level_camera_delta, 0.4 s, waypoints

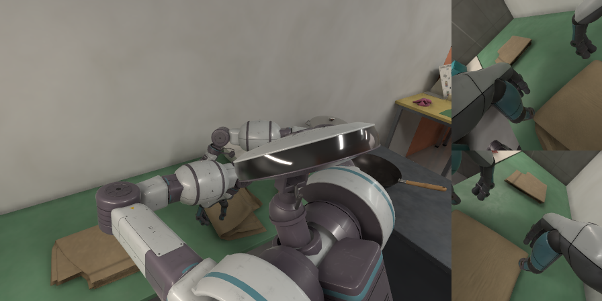R -72 866 1080, 11 99 5, -89 12 -43, 40, tips 22 28 153, 30 88 155, 6 89 154. L -27 863 871, 8 100 2, 98 -8 17, 40, tips 22 -28 153, 30 -88 155, 6 -89 154. Base. Camera 962, 1 53 85, 100 -3 0

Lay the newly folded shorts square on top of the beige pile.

R491529497500502501500t500501500i500500500m500500500 L534532517500475496499t500499500i500500500m500500500 B500500500
